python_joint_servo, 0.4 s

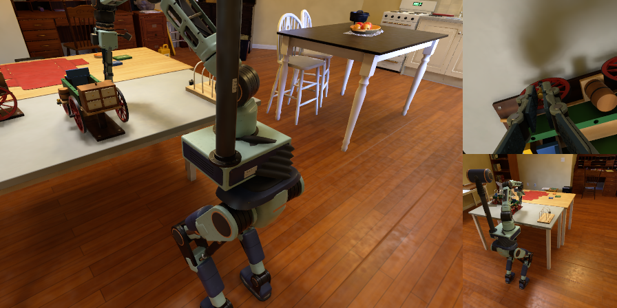R joints -25 41 -19 68 21 72 -82, 613 185 952, 1 13 -99, -100 6 0, 10. Torso joints 271. Base. Camera -563 545 1320, 63 -56 -54, -65 -76 3
arm.servo_j([-0.438, 0.712, -0.332, 1.183, 0.360, 1.263, -1.434])
arm.gripper.move(0.010)
torso.move(0.271)
base.move(0.000, 0.000, 0.000)

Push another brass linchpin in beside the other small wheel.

arm.servo_j([-0.436, 0.724, -0.311, 1.189, 0.363, 1.240, -1.474])
arm.gripper.move(0.000)
